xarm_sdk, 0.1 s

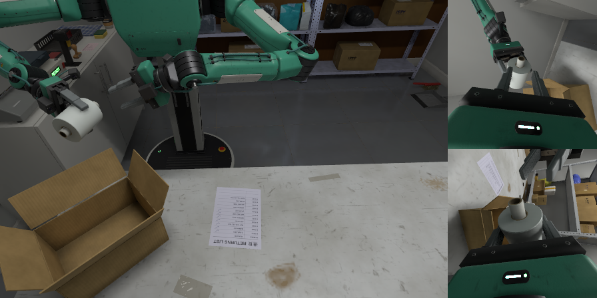R 613 -122 308, 51 81 -30, 11 28 95, 74. L 562 -36 334, 4 -94 -33, 4 34 -94, 43. Camera 1160 248 698, -73 -2 -69, 1 100 -3
right.set_servo_cartesian([613.2, -122.4, 308.1, 107.2, 3.1, 148.7])
right.set_gripper_position(576)
left.set_servo_cartesian([562.1, -36.4, 334.1, -109.5, 3.2, -178.6])
left.set_gripper_position(330)

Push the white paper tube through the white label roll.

right.set_servo_cartesian([629.6, -122.7, 306.3, 112.8, 4.6, 142.1])
right.set_gripper_position(499)
left.set_servo_cartesian([567.4, -4.8, 353.1, -109.5, 3.2, -178.7])
